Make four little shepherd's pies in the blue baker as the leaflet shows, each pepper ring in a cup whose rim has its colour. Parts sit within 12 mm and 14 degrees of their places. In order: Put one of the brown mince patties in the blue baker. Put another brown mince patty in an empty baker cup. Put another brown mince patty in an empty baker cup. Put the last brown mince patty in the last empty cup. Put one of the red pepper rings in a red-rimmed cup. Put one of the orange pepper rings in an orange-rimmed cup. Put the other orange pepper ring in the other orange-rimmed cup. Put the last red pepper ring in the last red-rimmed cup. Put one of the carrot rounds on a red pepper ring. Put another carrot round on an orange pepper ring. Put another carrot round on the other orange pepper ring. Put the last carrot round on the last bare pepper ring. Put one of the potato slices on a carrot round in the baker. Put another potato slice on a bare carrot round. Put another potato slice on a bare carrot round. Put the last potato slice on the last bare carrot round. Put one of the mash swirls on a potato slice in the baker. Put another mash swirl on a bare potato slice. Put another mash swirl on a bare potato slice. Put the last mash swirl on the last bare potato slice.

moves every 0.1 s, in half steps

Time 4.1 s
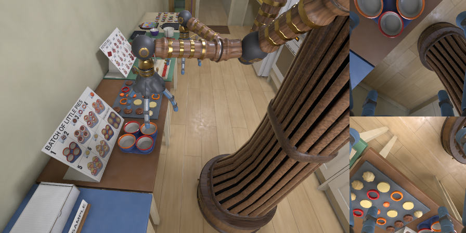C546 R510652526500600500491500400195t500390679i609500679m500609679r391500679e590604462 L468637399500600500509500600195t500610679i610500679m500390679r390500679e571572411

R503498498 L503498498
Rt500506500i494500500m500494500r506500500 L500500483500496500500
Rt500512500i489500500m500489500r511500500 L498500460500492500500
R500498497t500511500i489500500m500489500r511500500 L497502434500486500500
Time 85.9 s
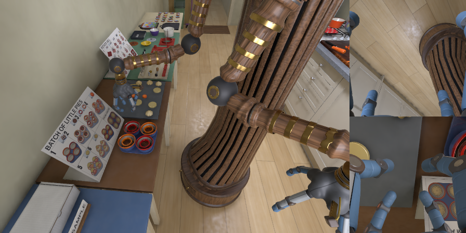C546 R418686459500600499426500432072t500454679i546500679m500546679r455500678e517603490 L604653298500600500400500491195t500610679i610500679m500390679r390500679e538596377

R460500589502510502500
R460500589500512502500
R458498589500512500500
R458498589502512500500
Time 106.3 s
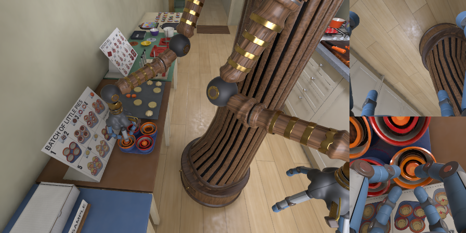C546 R425686401500600500409500458043t500469679i531500679m500531679r470500679e502595468 L604653298500600500400500491195t500610679i610500679m500390679r390500679e537596377

R495490582500494500500
R494498599500490500500
R493500605500490500500
R493500605500492500500
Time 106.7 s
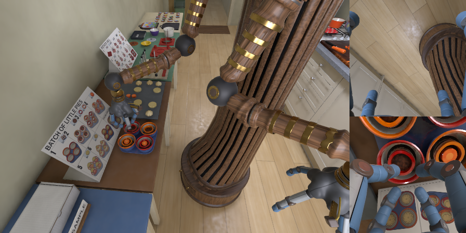C546 R424686423500600499412500452044t500468679i532500679m500532679r468500679e509599479 L604653298500600500400500491195t500610679i610500679m500390679r390500679e537596377

R493500603502492500500
R493500603502490500500
R493500603502490500500
R493500603502492502500
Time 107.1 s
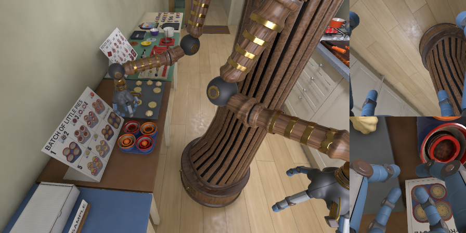C546 R422686445500600500416500446044t500468679i532500679m500532679r468500679e516602486 L604653298500600500400500491195t500610679i610500679m500390679r390500679e538596377

R493500605500492502500
R493500605500490500500
R493498603502490500500
R493500603502492500500
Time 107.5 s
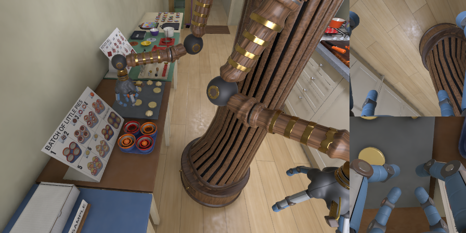C546 R420686468500600500420500440044t500468679i532500679m500532679r468500679e521603491 L604653298500600500400500491195t500610679i610500679m500390679r390500679e538596377

R493502603502492500500
R493502603500490500500
R495506601500490500500
R495510594502492502500
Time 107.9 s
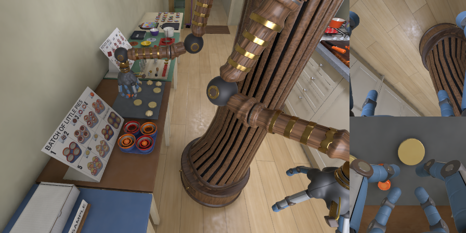C546 R418687491500600499425499434044t500468679i532500679m500532679r468500679e522604494 L604653298500600500400500491195t500610679i610500679m500390679r390500679e538596377

R494512587502492502500
R495512570502492500500
R497510549502494500500
R501504524
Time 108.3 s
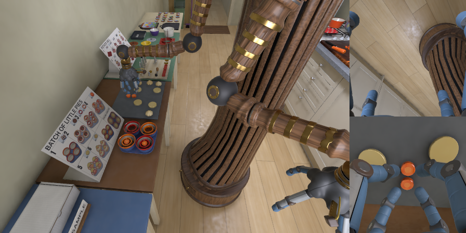C546 R417690504500600500429500430044t500468679i532500679m500532679r468500679e520603496 L603653298500600500400500491195t500610679i610500679m500390679r390500679e538596377

R501500508
hold
hold
hold
R502500500
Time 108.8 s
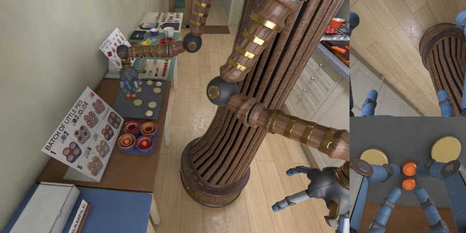C546 R417690504500600500428500430044t500468679i532500679m500532679r468500679e520603496 L604653298500600500400500491195t500610679i610500679m500390679r390500679e537596377

R504500499
R504500499
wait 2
Rt500498500i502500500m500502500r498500500
hold
Rm500502500
hold
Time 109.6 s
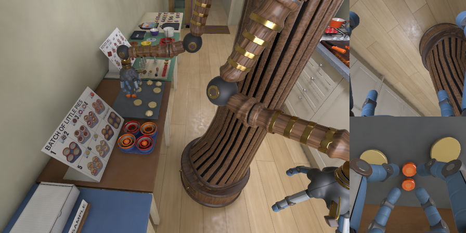C546 R417690504500600500428500430048t500466679i534500679m500534679r466500679e520603496 L603653298500600500400500491195t500610679i610500679m500390679r390500679e537596377

R504510499
R508528499
R508540499
R504540499
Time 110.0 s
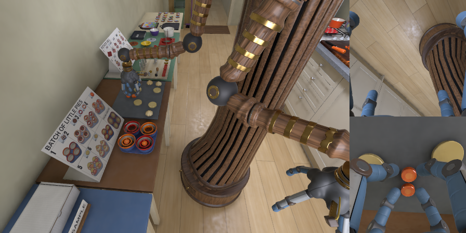C546 R418696504500600500428500430048t500466679i534500679m500534679r466500679e520603496 L604653298500600500400500491195t500610679i610500679m500390679r390500679e537596377

R502532502
R502522502
R502510502
R502502500
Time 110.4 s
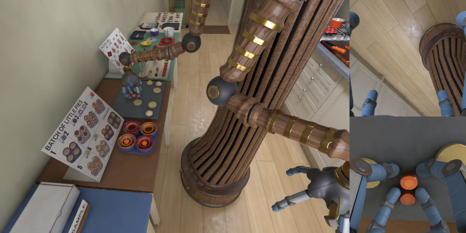C546 R418701504500600500428500430048t500466679i534500679m500534679r466500679e519603496 L603653298500600500400500491195t500610679i610500679m500390679r390500679e537596377

hold
Rr499500500
hold
Rt500505500i496500500m500496500r505500500
Rr505500500
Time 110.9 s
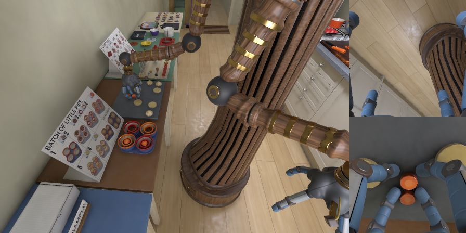C546 R418701504500600500428500430044t500469679i532500679m500532679r468500679e519603496 L604653298500600500400500491195t500610679i610500679m500390679r390500679e537596377

Rt500505500i496500500m500495500
Rt500505500i495500500m500495500r505500500
Rt500505500m500496500r505500500
Rt500505500i496500500m500495500r505500500
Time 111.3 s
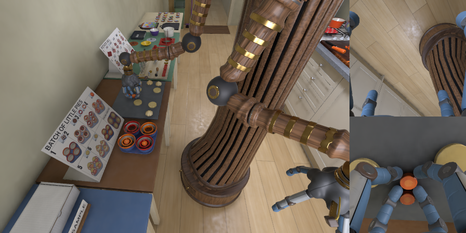C546 R418701504500600500428500430033t500475679i527500679m500527679r474500679e519603496 L604653298500600500400500491195t500610679i610500679m500390679r390500679e537596377

Rt500505500i495500500m500495500r505500500
Rt500505500m500495500r505500500
Rt500502500i495500500m500498500r505500500
Rt500499500i498500500m500501500r500500499
Rt500504498i496500498m500494497r505500497
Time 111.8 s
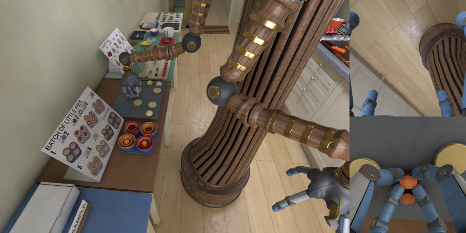C546 R418700504500600500428500430028t500477679i524500679m500525679r477500680e519603496 L604653298500600500400500491195t500610679i610500679m500390679r390500679e537596377

Rt500506497i493500496m500491496r508500496
hold
hold
hold
R502500502
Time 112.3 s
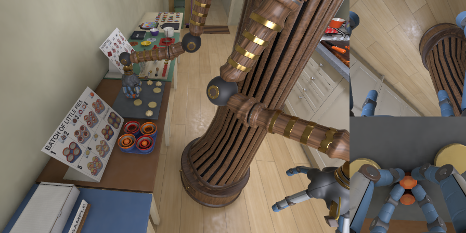C546 R418701504500600500428500430026t500478679i523500678m500524679r478500679e519603496 L604653298500600500400500491195t500610679i610500679m500390679r390500679e537596377

R502490502
R502478502
R502456502
R505440495
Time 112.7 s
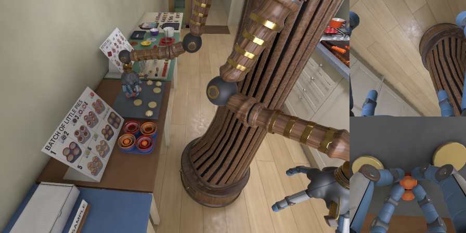C546 R418696504500600500428500430026t500478679i523500678m500524679r478500679e521603496 L603653298500600500400500491195t500610679i610500679m500390679r390500679e537596377

R515438471
R526448442
R536470420
R538490409
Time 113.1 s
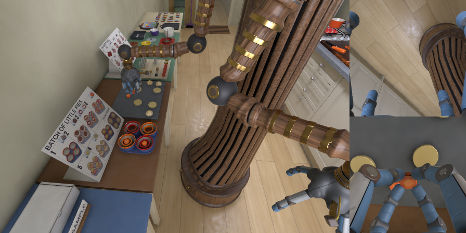C546 R423685493499600501428500430026t500478679i523500678m500524679r478500679e527604495 L604653298500600500400500491195t500610679i610500679m500390679r390500679e537596377

R541502405
R541502405
R541500407
R541500407
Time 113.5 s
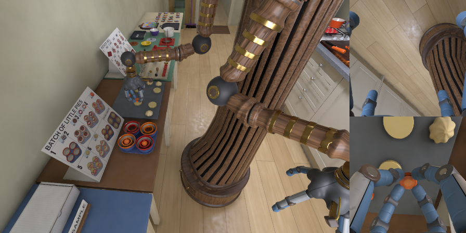C546 R432685472500600501428500430026t500478679i523500678m500524679r478500679e533605494 L604653298500600500400500491195t500610679i610500679m500390679r390500679e537596377

R542500409
R542500409
R542500409m499492497
R541502407
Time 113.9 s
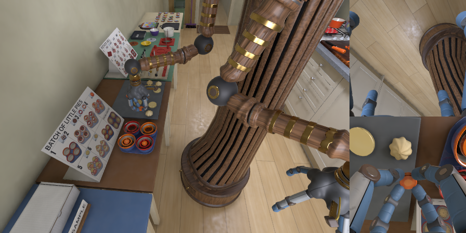C546 R441685451500600501428500430026t500478679i523500678m500524679r478500679e536605493 L604653298500600500400500491195t500610679i610500679m500390679r390500679e537596377

R539502407
R540500409
R539498415
R537500424
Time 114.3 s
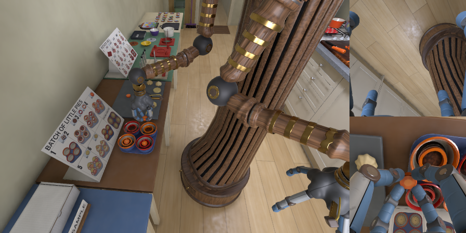C546 R450686430500600501428500430025t500478679i523500678m500523679r478500679e534605491 L604653298500600500400500491195t500610679i610500679m500390679r390500679e537596377

R527500440
R520498456
R512498477
hold
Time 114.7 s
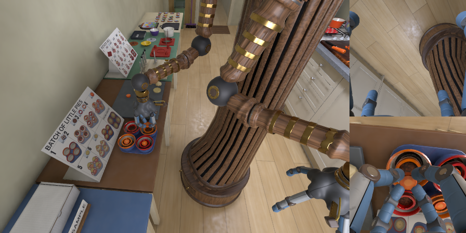C546 R454686419500600501428500430025t500478679i523500678m500523679r478500679e531605489 L604653298500600500400500491195t500610679i610500679m500390679r390500679e537596377

hold
hold
R500500502498500500500
hold
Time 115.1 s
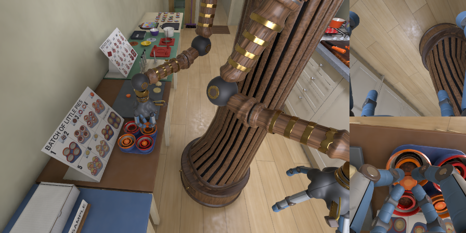C546 R454686419500600500428500430025t500478679i523500678m500523679r478500679e532605489 L604653298500600500400500491195t500610679i610500679m500390679r390500679e537596377

R500510502
R500532500
R502538500
R502528502
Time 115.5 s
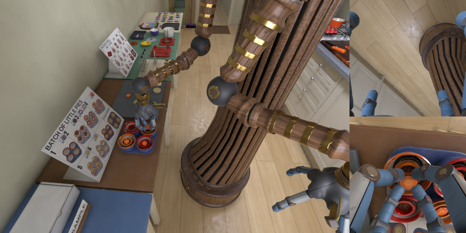C546 R454692419500600500428500430025t500478679i523500678m500523679r478500679e531604488 L604653298500600500400500491195t500610679i610500679m500390679r390500679e537596377

R500514502
hold
hold
hold
Ri494501497m498492495r507499496
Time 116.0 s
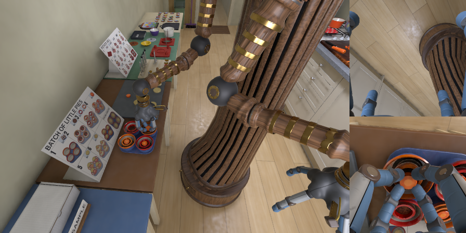C546 R454694419500600500428500430025t500478679i523500678m500523679r478500679e530604488 L604653298500600500400500491195t500610679i610500679m500390679r390500679e537596377

hold
R499498504
hold
Rm500492497
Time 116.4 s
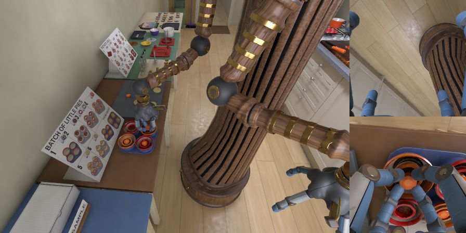C546 R454694419500600500428500430025t500478679i523500678m499523678r477499678e530604488 L604653298500600500400500491195t500610679i610500679m500390679r390500679e537596377

hold
hold
R502498502t500503499i497500499m500496498r504500498
R502496502t500499500i499500500m500500499r501500500
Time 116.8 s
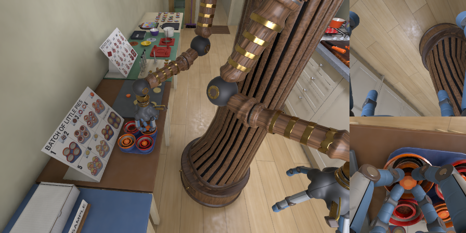C546 R454693419500600500428500430026t500478679i523500679m500524679r477499679e530604488 L604653298500600500400500491195t500610679i610500679m500390679r390500679e537596377

R501492504i501500500m500501500r499500500
R501490504t500498500i502500500m500502500r498500500
R500486502t500498500i502500500m500502500r498500500
R501482504t500497500i503500500m500503500r497500500
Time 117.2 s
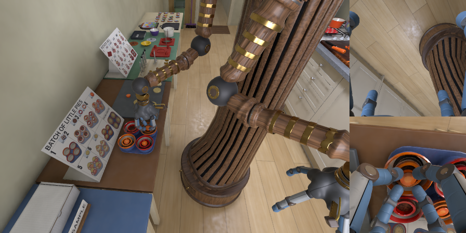C546 R454691419500600500428500430031t500476679i525500679m500526679r475499679e531604488 L604653298500600500400500491195t500610679i610500679m500390679r390500679e537596377

R496474513t500492500i507500500m500507500r493500500
R488468525m500506500
R475476550i505500500
R461490574
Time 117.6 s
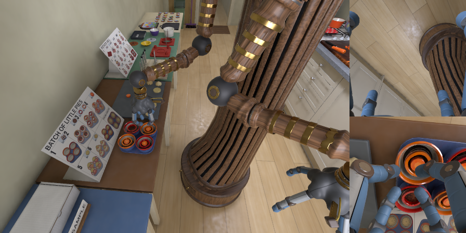C546 R449686427500600500428499430044t500468679i531500679m500532679r469499679e532605490 L604653298500600500400500491195t500610679i610500679m500390679r390500679e537596377

R455498588
R452500590
R450500593
R450500593
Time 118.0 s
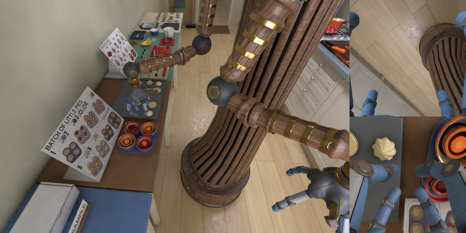C546 R438686447500600499429499430045t500468679i532500679m500532679r468499679e533605492 L604653298500600500400500491195t500610679i610500679m500390679r390500679e537596377

R452498592
R452498592
R452498592
R452500592
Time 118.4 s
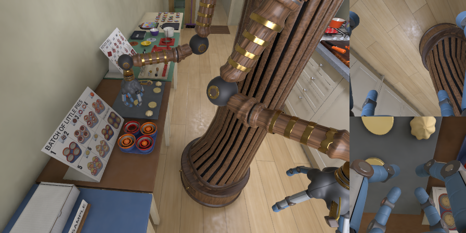C546 R428686467500600499429499430045t500468679i532500679m500532679r468499679e529604493 L604653298500600500400500491195t500610679i610500679m500390679r390500679e537596377

R452500590
R450500591
R452502592
R452504590
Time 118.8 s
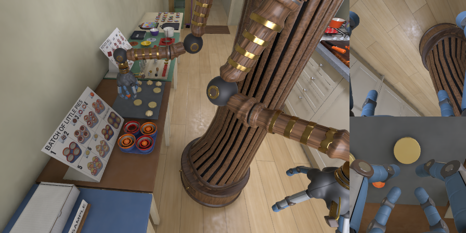C546 R417687488500600499429500430045t500468679i532500679m500532679r468499679e521603494 L603653298500600500400500491195t500610679i610500679m500390679r390500679e538596377

R455510584
R460512577
R469512561
R478508545
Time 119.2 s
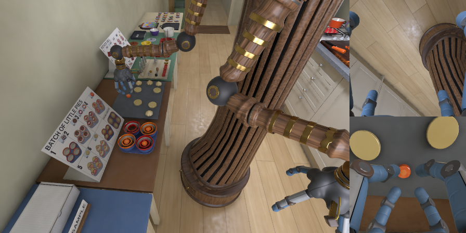C546 R409689502500600499428499430045t500468679i532500679m500532679r468499679e511601496 L603653298500600500400500491195t500610679i610500679m500390679r390500679e538596377

R490504522
hold
hold
hold
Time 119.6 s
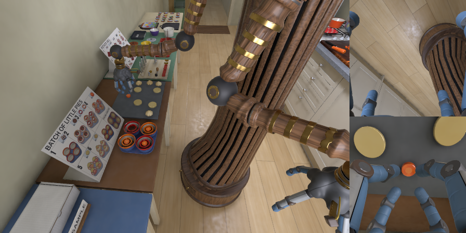C546 R407690505500600500428500430045t500468679i532500679m500532679r468499679e510601496 L604653298500600500400500491195t500610679i610500679m500390679r390500679e538596377

hold
hold
hold
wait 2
R502518498
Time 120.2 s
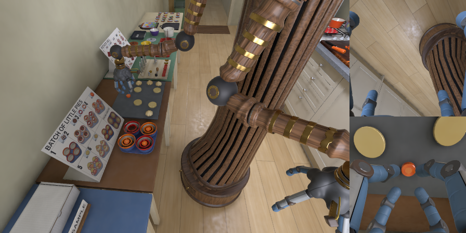C546 R407690504500600500428500430045t500468679i532500679m500532679r468499679e510601496 L603653298500600500400500491195t500610679i610500679m500390679r390500679e537596377

R501538496
R502542498
R502538500
R502526502
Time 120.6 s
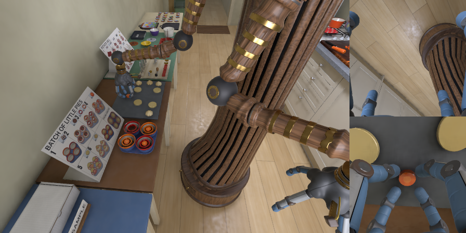C546 R407699504500600500428500430045t500468679i532500679m500532679r468499679e507600496 L603653298500600500400500491195t500610679i610500679m500390679r390500679e538596377

R502514502
R502506500
hold
hold
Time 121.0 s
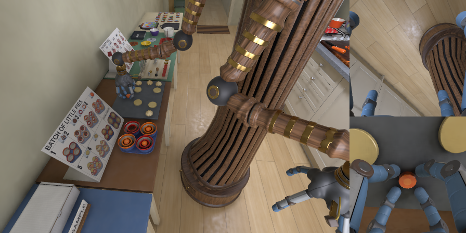C546 R407701504500600500428500430044t500468679i532500679m500532679r468499679e507600496 L604653298500600500400500491195t500610679i610500679m500390679r390500679e538596377

Rt500499500
Rt500503500i498500500m500498500r503501500
Rt500505500i495500500m500496500r505501500
hold
Rt500505500i495500500m500495500r505500500
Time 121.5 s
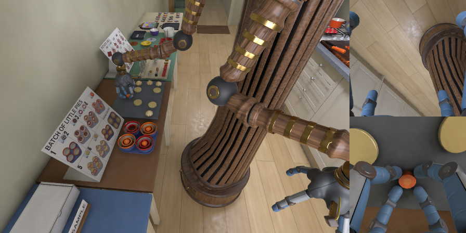C546 R407701504500600500428500430036t500473679i528500679m500529679r473500679e507600496 L604653298500600500400500491195t500610679i610500679m500390679r390500679e537596377

Rt500505500i495500500m500495500r505500500
Ri495500500m500495500r505500500
Rt500505500i495500500m500495500r505500500
Rt500505500i498500500m500495500r505500500
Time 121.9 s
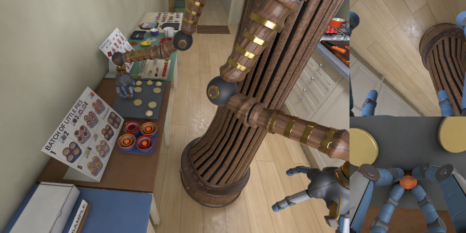C546 R407701504500600500428500430028t500477679i524500679m500525679r477500679e507600496 L604653298500600500400500491195t500610679i610500679m500390679r390500679e537596377

Rt500501499i497500499m500498499r503500499
Rt500503497i493500496m500493496r507500496
R502500502t500504496i491500495m500492495r508500495
R502490502i492500496m500493496r507500496
R502476502t500504498m500494497
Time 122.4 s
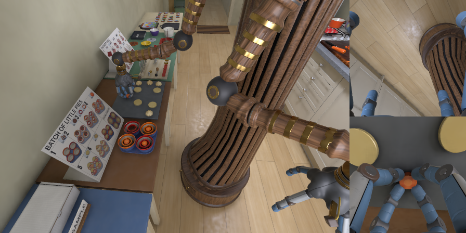C546 R407700504500600500428500430026t500478678i523500678m500523678r478500679e507600496 L603653298500600500400500491195t500610679i610500679m500390679r390500679e537596377

R502454500i493501497
R505438493
R512438465
R520450433
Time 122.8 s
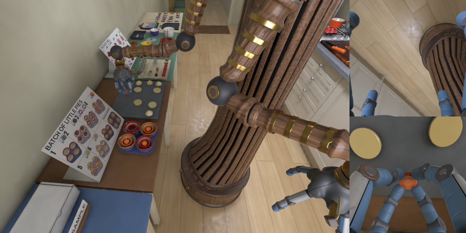C546 R408688501499600500428499430026t500478678i523500679m500523678r478500678e512601496 L604653298500600500400500491195t500610679i610500679m500390679r390500679e538596377

R526472410
R530494401
R529500397
R529502397
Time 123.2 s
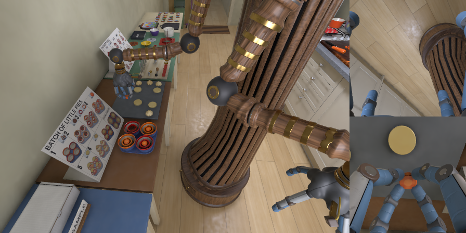C546 R414685480499600500428500430026t500478678i523500679m500523678r478500678e517603492 L604653298500600500400500491195t500610679i610500679m500390679r390500679e537596377

R529502397
R529500397
R530500399
R528500399
